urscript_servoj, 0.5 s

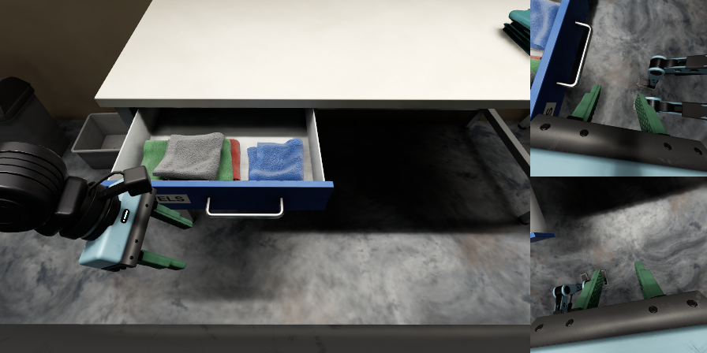R joints 153 91 -93 130 101 -104 40, 366 -413 971, 17 0 -99, 0 -100 0, 51. L joints 108 65 -87 140 87 -55 -18, 349 137 811, 0 -56 -83, -100 0 0, 56. Torso joints 313. Base. Head 0 56. Camera 214 1 1201, 56 0 -83, 0 -100 0
servoj([2.6762, 1.5802, -1.6199, 2.2664, 1.7692, -1.8090, 0.7057]) # right
rq_move(137) # right
servoj([1.8791, 1.1365, -1.5206, 2.4451, 1.5181, -0.9638, -0.3155]) # left
rq_move(126) # left
set_torso([0.313])
set_base([0.000, 0.000, 0.0000])
set_head([0.0011, 0.9760])

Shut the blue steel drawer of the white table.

servoj([1.9796, 0.7684, -1.5625, 2.3861, 1.3034, -1.2694, 0.0535]) # left
rq_move(152) # left
set_base([0.000, 0.000, -0.0001])
set_head([0.0026, 0.9768])
